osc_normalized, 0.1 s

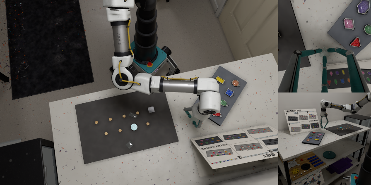R 585 -300 65, -1 0 -100, 97 26 -1, 23, tips 0 -18 199, 16 9 199, -16 9 199. Base. Camera 544 -661 1242, -21 22 -95, 74 67 -1

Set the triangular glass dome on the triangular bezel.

[0.077, 0.121, -0.004, -0.002, -0.002, -0.036, 0.91, 0.000, 0.000, 0.000, 0.000, 0.000, 0.000, 0.000, 0.000, 0.000, 0.000, 0.000, 0.000]
